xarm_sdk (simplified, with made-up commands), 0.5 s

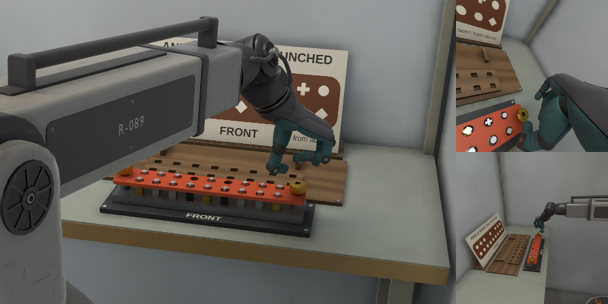R 721 14 85, 1 1 -100, 85 -52 0, 23, tips 16 19 106, 17 78 105, 7 36 86, -8 31 77, -18 32 69. Base. Camera -280 -465 604, 78 48 -41, 53 -84 3
arm.set_servo_cartesian([721.2, 14.5, 84.6, 179.9, -0.7, 58.4])
arm.set_gripper_position(214)
arm.move_thumb(15.9, 18.5, 105.9)
arm.move_index(16.7, 78.1, 105.1)
arm.move_middle(6.6, 35.8, 86.2)
arm.move_ring(-8.4, 31.4, 77.3)
arm.move_little(-18.1, 32.1, 69.1)
base.move(0.0, 0.0, 0.0)

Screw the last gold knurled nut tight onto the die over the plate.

arm.set_servo_cartesian([720.2, 14.3, 174.1, 179.9, -0.6, 58.4])
arm.set_gripper_position(212)
arm.move_thumb(15.4, 18.4, 105.7)
arm.move_middle(6.6, 36.1, 85.6)
arm.move_ring(-8.4, 31.3, 78.1)
arm.move_little(-18.1, 32.0, 70.7)
